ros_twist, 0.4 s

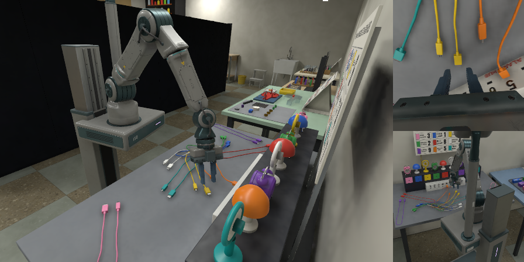R 568 -174 57, 22 -26 -94, 75 66 -1, 31. Camera 729 -751 526, -32 85 -42, 93 37 4

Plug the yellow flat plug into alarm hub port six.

twist: {linear: {x: -0.004, y: 0.003, z: -0.085}, angular: {x: -0.02, y: 0.01, z: -0.03}}
gripper: {position: 0.031}
